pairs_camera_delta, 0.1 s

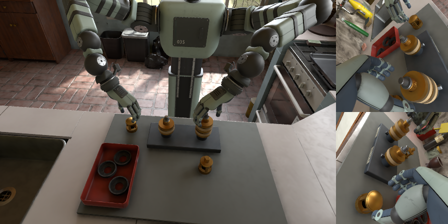R -139 6 742, -1 73 69, 86 35 -36, 52, tips 12 7 105, 18 72 105, 3 72 105, -11 72 102. L 127 15 662, -1 73 68, 93 -24 27, 67, tips 12 0 105, 18 -79 105, 3 -79 106, -11 -78 102. Base. Camera 610, 1 -73 -69

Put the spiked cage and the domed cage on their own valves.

R: position x=+0 y=+1 z=-1 rotation rx=+0.1 ry=+0.0 rz=+0.0 grip=+1 thumb thumb_x=+0 thumb_y=+0 thumb_z=+0 index index_x=+0 index_y=+0 index_z=+0 middle middle_x=+0 middle_y=+0 middle_z=+0 ring ring_x=+0 ring_y=+0 ring_z=+0 | L: position x=+2 y=+43 z=-18 rotation rx=+0.0 ry=+0.1 rz=+0.3 grip=-8 thumb thumb_x=+0 thumb_y=-4 thumb_z=+0 index index_x=+0 index_y=+5 index_z=+0 middle middle_x=+0 middle_y=+5 middle_z=+0 ring ring_x=+0 ring_y=+6 ring_z=+0
